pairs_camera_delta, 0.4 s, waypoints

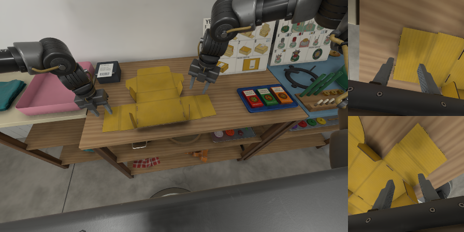R 106 -124 621, -11 54 84, 92 37 -11, 50. L -325 -16 641, 7 57 82, 98 -18 5, 50. Base. Head -8 55. Camera 569, 0 -57 -82

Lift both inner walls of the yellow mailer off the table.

R: position x=+73 y=+23 z=+57 rotation rx=+0.0 ry=-15.6 rz=-27.0 | L: position x=-1 y=+3 z=+4 rotation rx=+0.2 ry=-0.1 rz=+0.0 | base forward=+0 left=+0 turn_left=+0.0
